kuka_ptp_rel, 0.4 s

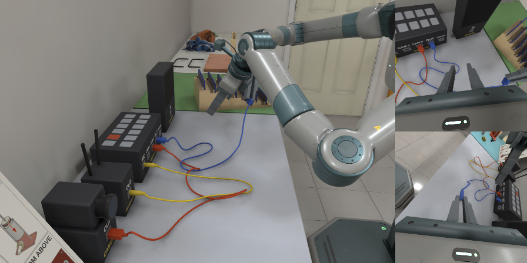R joints 69 48 -74 113 -84 50 -61, 577 -66 124, 11 74 -66, 87 26 43, 11. L joints 56 31 -42 108 -120 88 41, 689 106 155, 42 -42 -81, -33 -90 30, 36. Torso joints 666. Base. Camera 617 1048 533, 12 -89 -44, -99 -13 0

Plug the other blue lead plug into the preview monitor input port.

R: PTP_REL {A1 -0.97, A2 -0.97, A3 3.14, A4 -0.32, A5 4.25, A6 -0.04, A7 -16.87}
R: GRIP(0.0)
L: PTP_REL {A1 -2.33, A2 1.48, A3 6.62, A4 4.61, A5 17.37, A6 -0.24, A7 -4.15}
SET_torso({t1 -1.2})
